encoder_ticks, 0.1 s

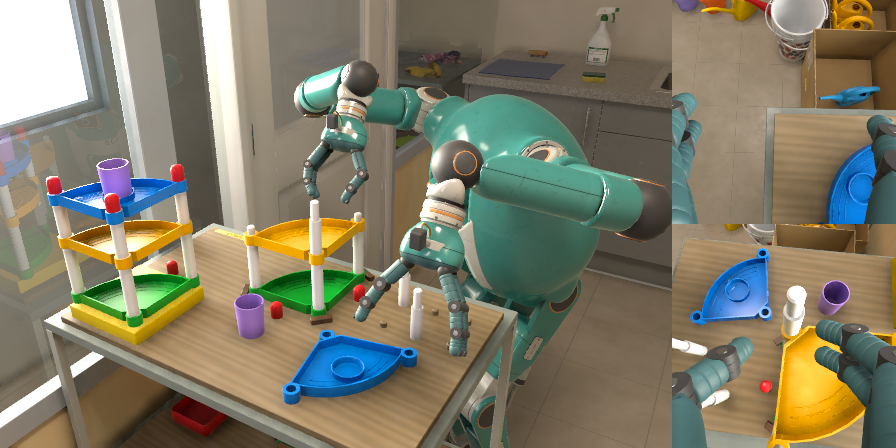R joints 118 32 -54 98 74 -85 136, 495 136 273, 45 43 -78, 71 -70 3, 48, tips 0 -33 146, 12 32 147, -12 32 146. L joints 77 101 -37 96 -103 86 -37, 538 539 240, 46 33 -82, 57 -82 0, 126, tips 0 75 145, 12 -74 147, -12 -74 147. Torso joints 427. Base. Camera 891 1166 759, -33 -83 -45, -93 38 -2
3392,2416,1434,3160,2895,1085,3593,48,0,-33,146,12,32,147,-12,32,146,2922,3203,1632,3144,874,3021,1631,126,0,75,145,12,-74,147,-12,-74,147,427,0,0,2048

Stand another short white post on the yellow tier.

3388,2468,1457,3286,2930,1070,3647,48,0,-33,146,12,32,147,-12,31,146,2922,3203,1633,3144,874,3021,1631,126,0,75,145,12,-74,147,-12,-74,147,427,0,0,2048
